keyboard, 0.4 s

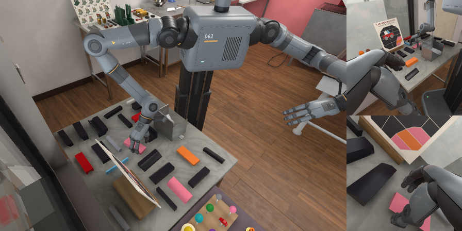R -115 813 616, 0 100 0, -56 1 -83, 61, tips 17 8 124, 27 85 125, 6 86 125, -13 40 66. L 554 540 611, -26 86 44, 92 8 39, 96, tips 17 13 122, 29 -106 123, 6 -107 125, -18 -107 121. Base. Camera 854, 4 69 72, 100 -6 0

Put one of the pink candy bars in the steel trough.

R> f17 x11 thumb 0 6 0 index 0 -8 0 middle 0 -8 0
